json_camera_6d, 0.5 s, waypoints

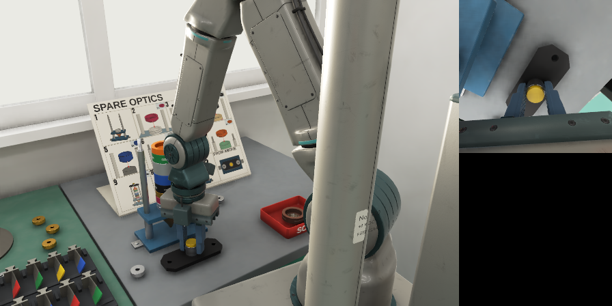R -80 197 852, 1 92 39, 95 12 -30, 27. Camera 541, -1 -92 -39
{"arm": {"position": [-0.080, 0.197, 0.852], "rotation": [0.326, -0.369, 0.870, 0.945, 0.115, -0.305], "gripper": 0.027}}

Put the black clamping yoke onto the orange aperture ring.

{"arm": {"position": [-0.080, 0.173, 0.843], "rotation": [0.325, -0.369, 0.871, 0.946, 0.115, -0.304], "gripper": 0.000}}
